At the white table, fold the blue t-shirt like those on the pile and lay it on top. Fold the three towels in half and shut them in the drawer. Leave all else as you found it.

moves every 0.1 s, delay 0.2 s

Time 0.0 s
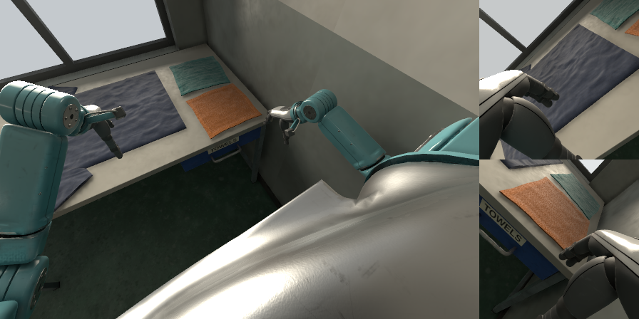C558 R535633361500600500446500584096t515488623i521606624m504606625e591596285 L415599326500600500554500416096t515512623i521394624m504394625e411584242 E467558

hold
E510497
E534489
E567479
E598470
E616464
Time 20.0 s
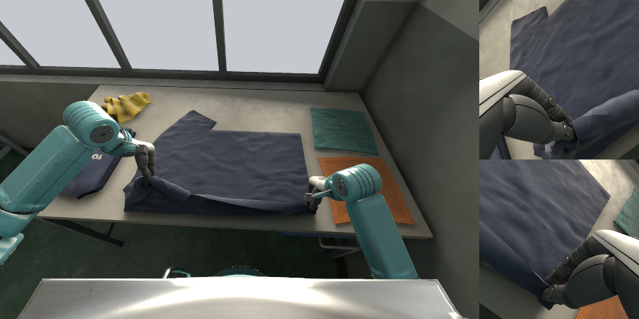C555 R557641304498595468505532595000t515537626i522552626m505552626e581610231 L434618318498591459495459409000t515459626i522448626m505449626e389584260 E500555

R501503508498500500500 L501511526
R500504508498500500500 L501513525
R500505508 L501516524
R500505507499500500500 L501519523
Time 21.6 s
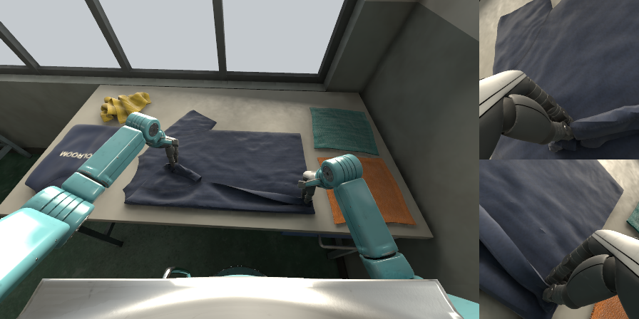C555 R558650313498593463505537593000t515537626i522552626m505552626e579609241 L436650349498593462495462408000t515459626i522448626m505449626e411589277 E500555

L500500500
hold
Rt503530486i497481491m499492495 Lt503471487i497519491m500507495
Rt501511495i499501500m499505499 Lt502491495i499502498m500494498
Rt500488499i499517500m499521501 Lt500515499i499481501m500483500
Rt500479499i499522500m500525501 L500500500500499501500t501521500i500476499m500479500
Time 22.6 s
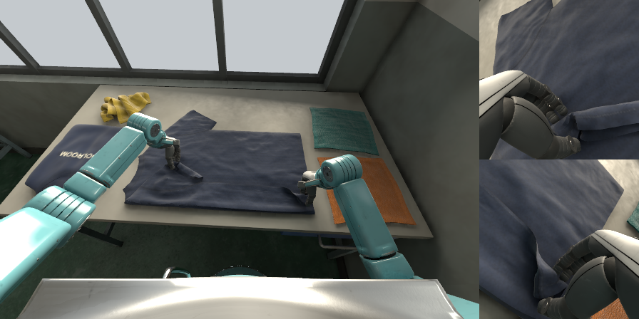C555 R558650313498593463505537593042t515518624i521574626m504577626e579609241 L436650350498593463496463407039t516480624i521424625m504427625e412589277 E500555

R500499504504500500500t500501500 L500499504504500500500t500499500
R500500505504500500500 L500500505504500500500
R500500505505500500500 L500500505505500500500
R500500505507500500500 L500500504507500499500
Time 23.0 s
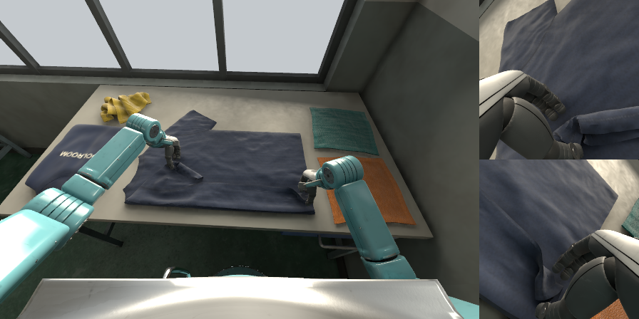C555 R558650315498595468504532595046t515516624i521577626m504577625e579610240 L436650352498595468496468405046t515484624i521423625m504423625e411590276 E500555

R500500505507500500500 L500500504507500499500
R500499506506500499500 L500500506506500500500
R500500505 L501500505
R500500502501500500500 L501500502501500500500
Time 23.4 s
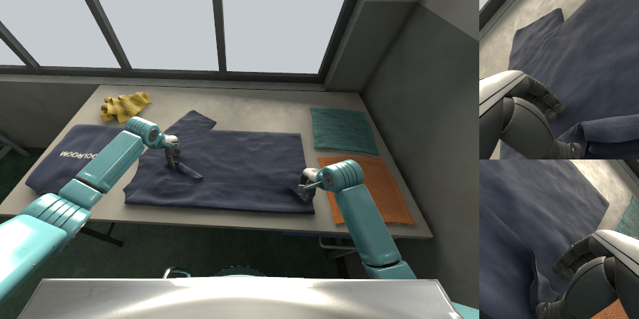C555 R558650318498597477505523597046t515517624i521577626m504577625e580610237 L436650354499597477495477403045t515483624i521423625m504423625e410591274 E500555

hold
R500500500
hold
R500501501502500500500 L500501501502500500500
R500501502506501500500 L500501502505500500500
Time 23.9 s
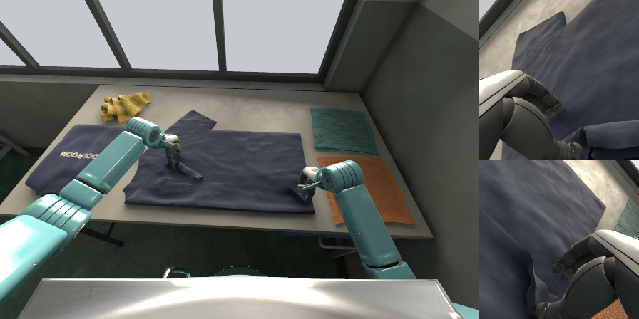C555 R558650319499598479505521598046t515517624i521577626m504577625e579610237 L436650355499598479495479402045t515483624i521423625m504423625e410591274 E500555

R501501503509501499500 L500501504509500499500
R500501506511500499500 L500500507511500499500
R500501510512500499500 L501501510512501499500
R501501514512500500500 L503500513512500499500
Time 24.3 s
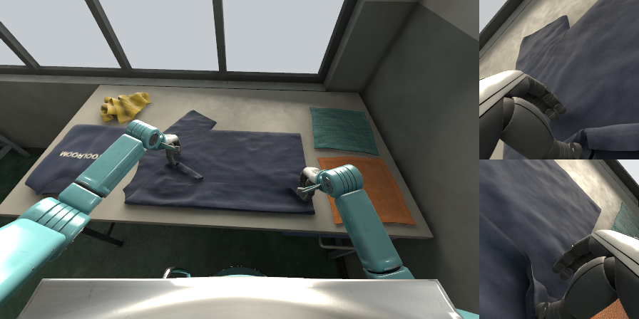C555 R558650320499599486506514599046t515517624i521577626m504577625e579610234 L436650356499599486495486401045t515483624i521423625m504423625e409592272 E500555

R501501516511500500500 L504500515511500500500
R501500517509500500500 L505500517510500500500
R501499518507500499500 L505500518508500499500
R501498518505500499500 L505498518507500499500
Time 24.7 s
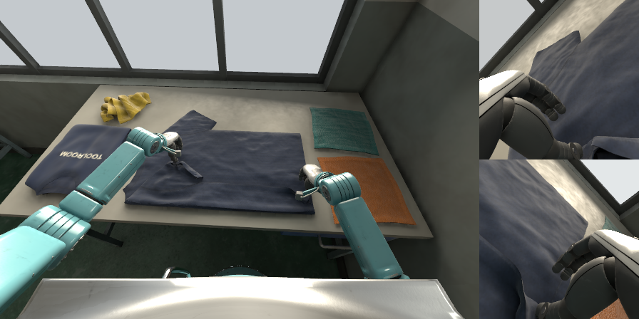C555 R559650326500600503505497600046t515517624i521577626m504577625e579610231 L437650362500600503495503400045t515483624i521423625m504423625e410594269 E500555

R500497516 L504496515506500500500
R501495513501500500500 L503495510504500500500
R501491511 L502492507503500500500
R501487510 L501488506
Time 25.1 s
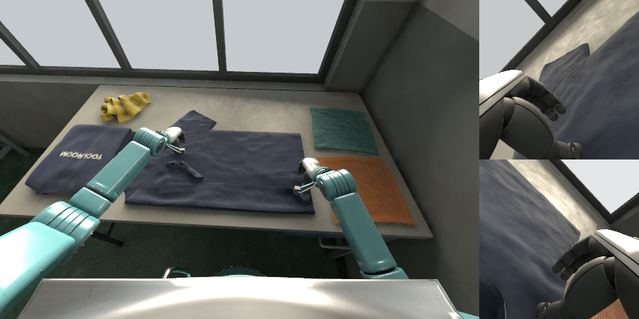C555 R559650334501599510505490599046t515517624i521577626m504577625e578610235 L439649370501599513495514401045t515483624i521423625m504423625e414595271 E500555

R500484509 L501484505502500500500
R500481508 L500481503
R500481505 L500482502
R500485503 L500485501
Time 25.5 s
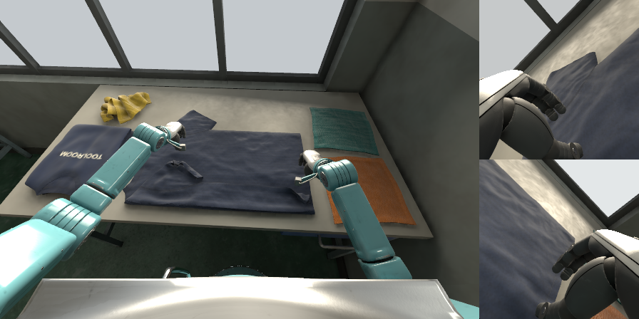C555 R559645338501599511505489599046t515517624i521577626m504577625e578610240 L440644373501599517495517402045t515483624i521423625m504423625e414594273 E500555

R500491501 L500491500
L500496500
hold
hold
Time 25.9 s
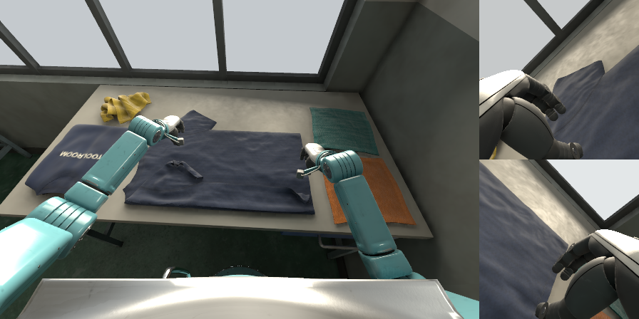C555 R559638340501599511505489599046t515517624i521577626m504577625e578609242 L440638373501598517495517402045t515483624i521423625m504423625e412593273 E500555

R500500495501500500500 L501499494501501500500
R499499490503501500500 L503498486502502500500
R497498484505501500500 L503498479502504500500
R496499480506501500500 L504498475503505500500
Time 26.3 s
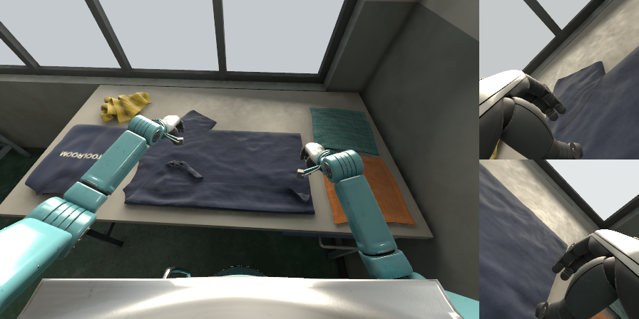C555 R559638339501599511505489599046t515517624i521577626m504577625e579609241 L440638372501598518494518402045t515483624i521423625m504423625e412593272 E500555

R496500479506502500500 L504498474503506500500e480502478
R496500479505502499500 L503498474503507499500e479500478
R496500479505502499500 L502499475503508499500
R497500479505502500500 L502500476504509499500
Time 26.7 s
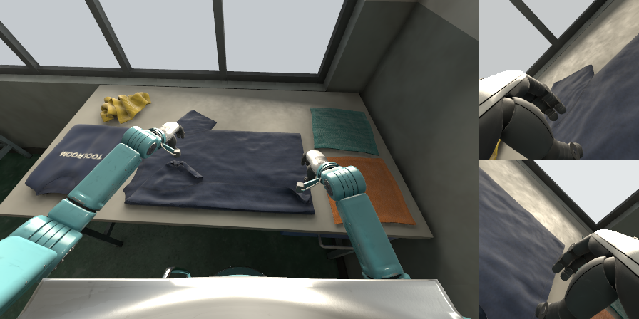C555 R558637332501598519507480598046t515517624i521577626m504577625e578611231 L442637363502598522488522403045t515483624i521423625m504423625e405595264 E500555

R498501478506502500500 L502502476504510499500
R498504477506502499500e497495468 L500505476504510499500
R497508476505503499500e500493468 L499510477504512498500
R498513477504503499500e502491471 L499516478504513498500
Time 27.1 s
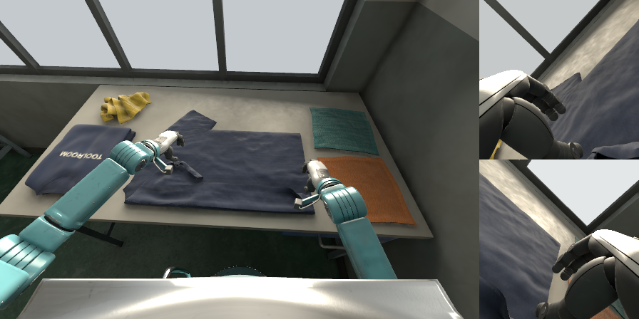C555 R557637323502596527510473596046t515517624i521577626m504577625e575610218 L443636352507596527476528407045t515483624i521423625m504423625e397594254 E500555

R498517484503501500500e499493479 L499522485503509498500
R499520492502500500500e497497488 L500524493502505499500
R500520499e500500498 L502522500
R500518504e502502505 L504517505
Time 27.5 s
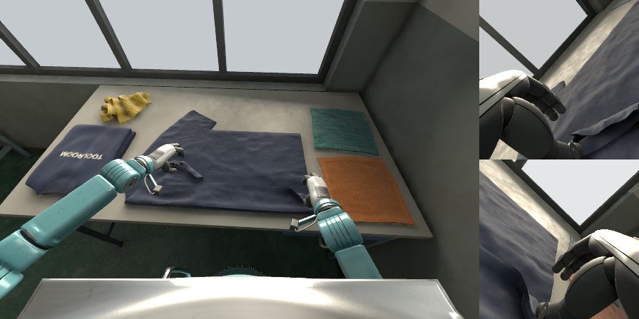C555 R556642314504594533513466593046t515517624i521577626m504577625e575607206 L443643344514594531462534414045t515483624i521423625m504423625e390591248 E500555

R502511511e502504512 L508509512
R504505518e502505518 L511503519
R505502523e503505522 L513500524
R505501524e503505524 L514500525
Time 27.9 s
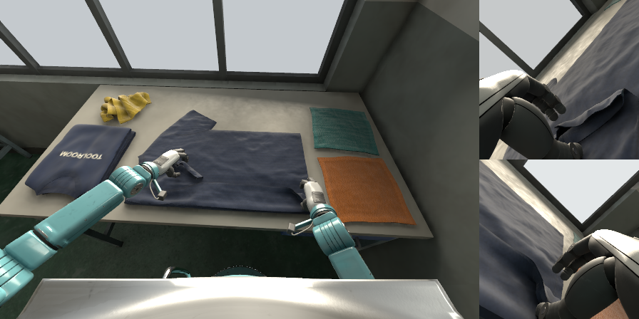C555 R556649315504594534513465593046t515517624i521577626m504577625e575608208 L445650346515594531460535415045t515483624i521423625m504423625e394593250 E500555

R505500524e503504524 L516500525
R505500524e503503524 L516499524
R504499524e503502523 L515499524
R504499523e502502522 L513499522
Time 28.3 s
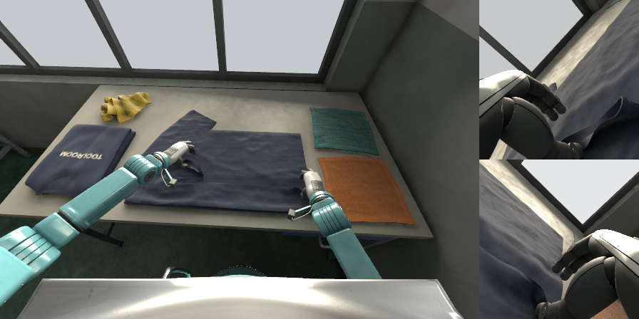C555 R558650325505594534513466593046t515517624i521577626m504577625e577610217 L451650356514594531460534415045t515483624i521423625m504423625e400594260 E500555

R503498521e502501520 L508497520
R503497518e503500519 L504496517500499500500
R502491516498499500500 L501491515499496501500
R502485515497498500500 L500485513497494501500
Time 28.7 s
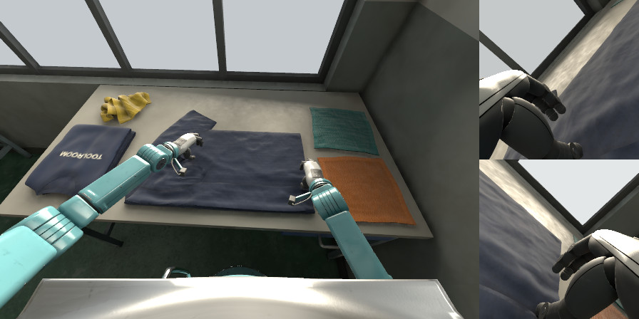C555 R560650335504594534513466593046t515517624i521577626m504577625e578611227 L456650365514594531460534415045t515483624i521423625m504423625e407593269 E500555

R502478515496498501500 L501478511496492501500
R502474513495498501500 L500475509496491502500
R501477509496497500500 L500478507496492502500
R500484506497498500500 L499484504497493501500
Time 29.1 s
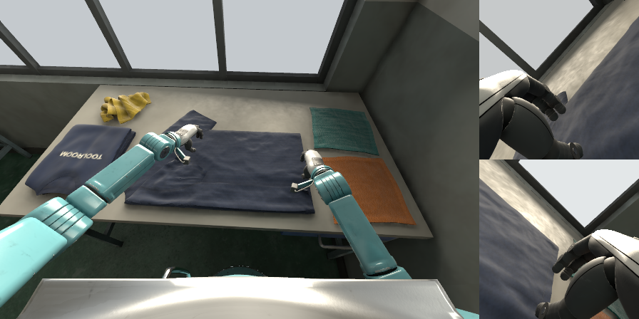C555 R560644342503595530511469595046t515517624i521577626m504577625e581609235 L457644371511595529467531411045t515483624i521423625m504423625e411592273 E500555

R500492503 L500492502
R500497501
hold
L500500500
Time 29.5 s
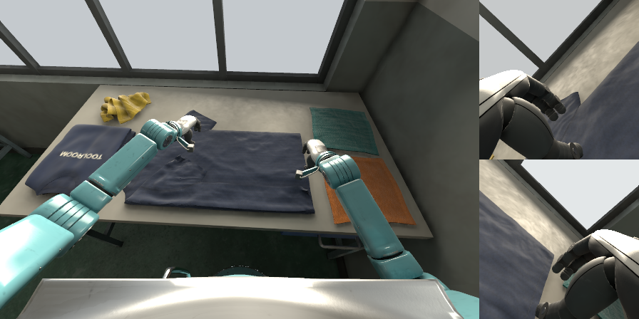C555 R561637345502597526509474596046t515517624i521577626m504577625e584608241 L456637373507596525475526407045t515483624i521423625m504423625e413592274 E500555

B501500499
B508501491
R500500500 B523501476
B538502461
B549502451
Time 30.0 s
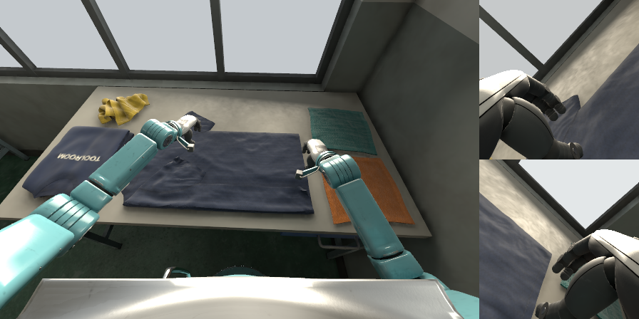C554 R561636345502596526509474596046t515517624i521577626m504577625e584608242 L456636374507596526475527407045t515483624i521423625m504423625e413592273 E500555

L500501501 B553502447
B551502449
B542502458
B528502471
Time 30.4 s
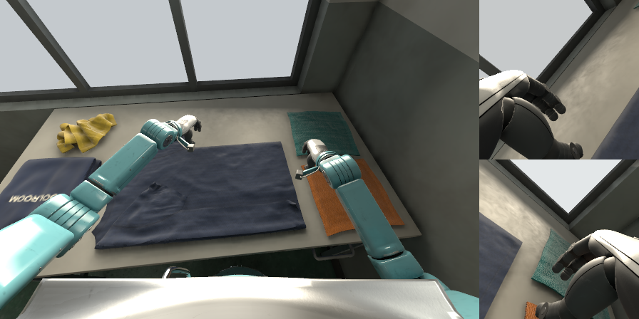C555 R561636344502597526509474596046t515517624i521577626m504577625e584608240 L456637373507596525475526407045t515483624i521423625m504423625e412592269 E500555

B512501487
hold
hold
hold
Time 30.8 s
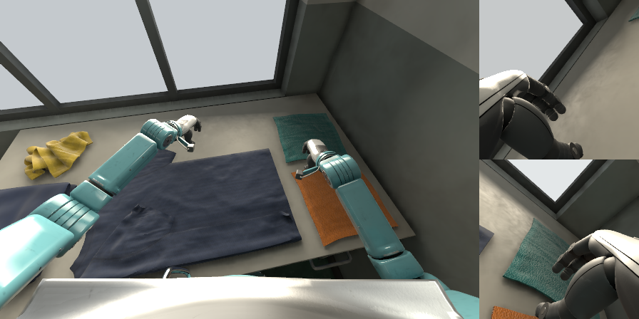C555 R561636344502597526509474596046t515517624i521577626m504577625e584608241 L456637373507597525475526407045t515483624i521423625m504423625e413592274 E500555

hold
hold
hold
R494501503499499500500 L491501499499498500500
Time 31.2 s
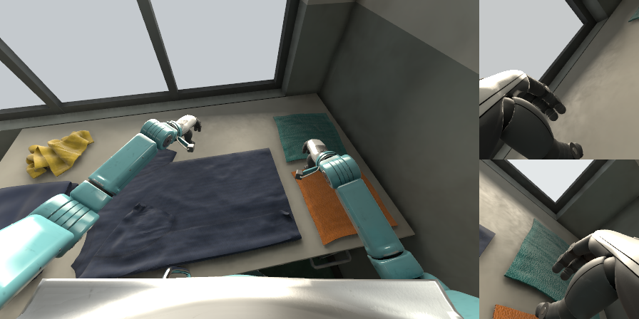C555 R561636345502597526509474596046t515517624i521577626m504577625e584608241 L456637373507596525475526407045t515483624i521423625m504423625e413592274 E500555

R488503507497497500500 L480503499497495501500
R481505511495495500500 L469505499495492501500
R477506514495494500500 L463507498495491501500
R475507515494494500500 L459507498495490501500
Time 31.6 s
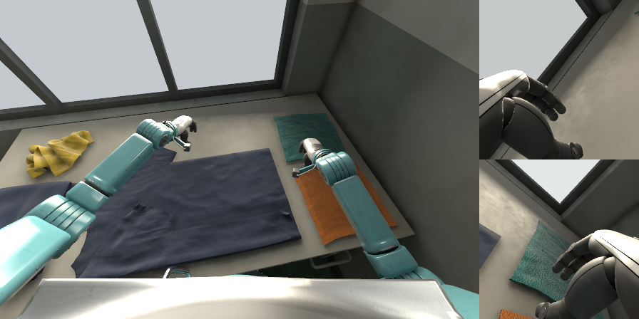C555 R557637346502597523506477597046t515517624i521577626m504577625e583608244 L451637373505597523479524405045t515483624i521423625m504423625e412592274 E500555

R475507514494494500500 L459507498494490501500
R475506514494494500500 L459506498494490501500
R475506514494493500500 L459506498494490500500
R474506515495493500500e490491526 L458506498494490500500
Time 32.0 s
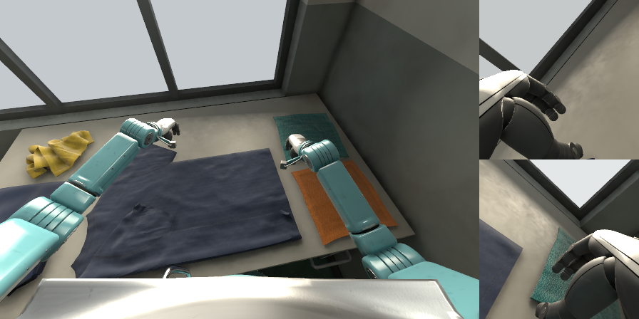C555 R547640352500599515497485599046t515517624i521577626m504577625e578606254 L433640372501599515493515401045t515483624i521423625m504423625e407591272 E500555

R475507515495494500500e494487528 L459507498494490500500
R475507514494494500500e494485529 L459507498494490500500
R476506514494494500500e493484529 L460506499494490500500
R480505511496495499500e492487522 L468505499495492500500
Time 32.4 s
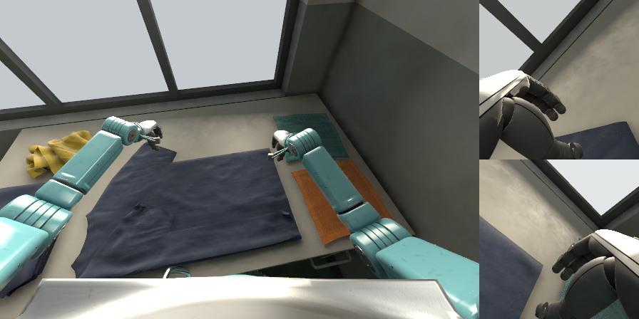C555 R536643358500600506488494599046t515517624i521577626m504577625e573603265 L415643370500600506508506401045t515483624i521423625m504423625e403588272 E500555

R487503508497497500500 L478503499497495499500
R494501503 L489502499499497500500
R498500501500499500500 L496500500
hold
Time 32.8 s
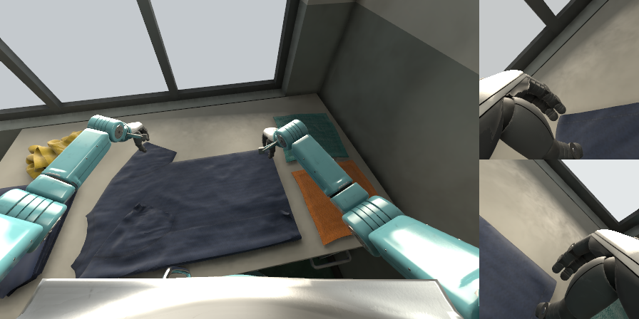C555 R528645362500600500482500598046t515517624i521577626m504577625e570597275 L403645369500600500518500402045t515483624i521423625m504423625e402585274 E500555

hold
R500505500 L500505500
R500510500 L500510500
R500515500 L500515501
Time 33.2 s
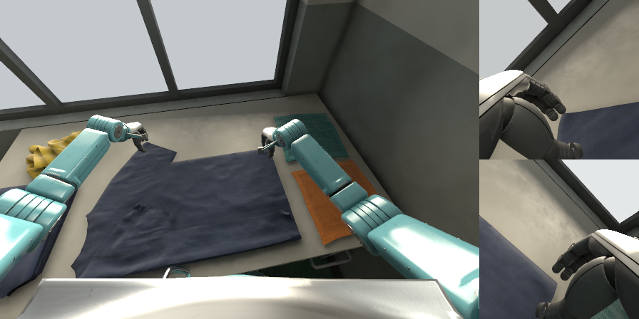C555 R528645362500600500481500598046t515517624i521577626m504577625e569597276 L403645370500600500519500402045t515483624i521423625m504423625e402585274 E500555

R501517500 L499517502
R500515500 L500514502
R500511500 L500510501499500500500
hold
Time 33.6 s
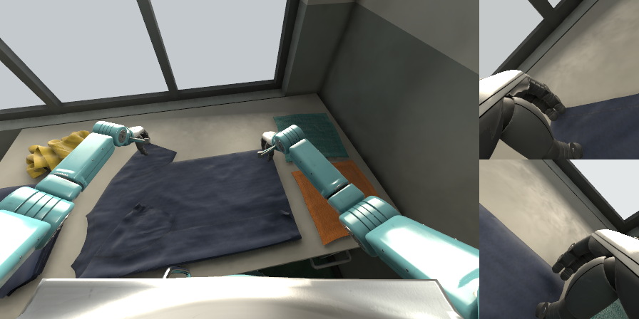C555 R528652362500600500481500598046t515517624i521577626m504577625e568597275 L402652370500600500519500402045t515483624i521423625m504423625e404586275 E500555

L500502500
R500500500
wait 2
R500501500 L500501500
R500503500 L500502499
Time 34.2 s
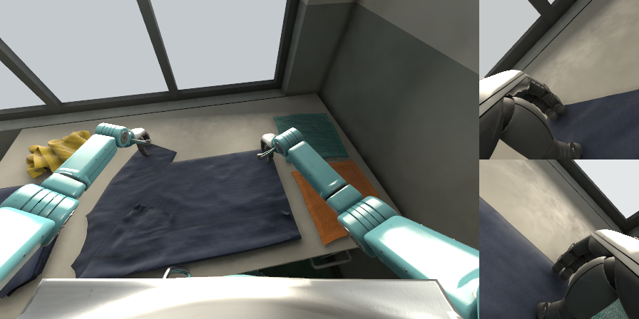C555 R528654362500600500481500598046t515517624i521577626m504577625e567597275 L402654370500600499519499402045t515483624i521423625m504423625e406586277 E500555

R500503500
R500503500 L500502500
R500503500
R500503500 L500502500
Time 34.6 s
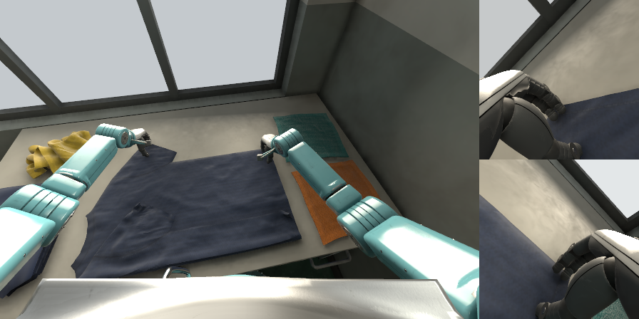C555 R528655363500600500481500598046t515517624i521577626m504577625e567597275 L402654370500600499519499402045t515483624i521423625m504423625e406586277 E500555

Ri500499500 L500502500
R501504500 L500503500i501500500
hold
Rm500500501
Rt501501501
hold
